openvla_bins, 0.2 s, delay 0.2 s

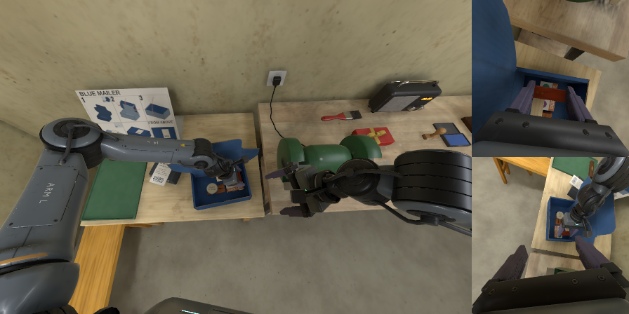R 119 101 463, -51 27 81, -38 -92 7, 94. L 16 92 747, 42 30 86, 20 89 -41, 59. Base. Camera 832, 0 -42 -91

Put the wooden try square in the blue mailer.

128 128 128 128 128 128 255 128 137 148 128 128 128 121 128 128 128
